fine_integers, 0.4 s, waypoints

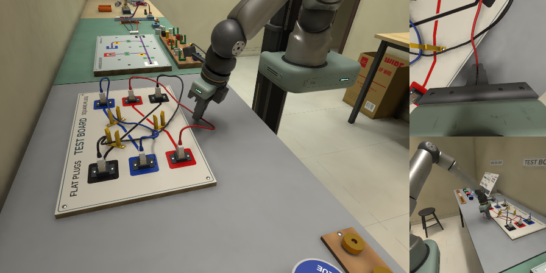R 247 -472 823, -24 -22 -95, -66 75 0, 3. Camera 823 -648 1172, -78 27 -57, 30 95 4
24696,-47246,82309,10010,-26447,1694,296

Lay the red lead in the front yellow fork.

26487,-51829,89474,9466,-28177,992,0
